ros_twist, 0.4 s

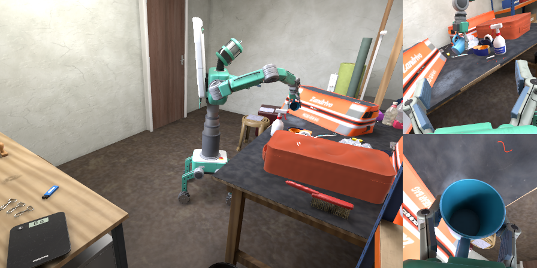R 658 -64 141, 26 19 -95, -96 15 -24, 71. L 385 265 215, 50 -86 -7, -86 -50 -8, 116. Base. Camera -35 -1927 685, -2 91 -41, 100 4 4

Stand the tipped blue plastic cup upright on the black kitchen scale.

right_twist: {linear: {x: -0.085, y: -0.128, z: 0.119}, angular: {x: -0.42, y: -0.06, z: 0.58}}
right_gripper: {position: 0.064}
left_twist: {linear: {x: 0.000, y: 0.000, z: 0.000}, angular: {x: 0.00, y: 0.00, z: 0.00}}
left_gripper: {position: 0.116}
cmd_vel: {linear: {x: 0.000, y: 0.000}, angular: {z: 0.000}}
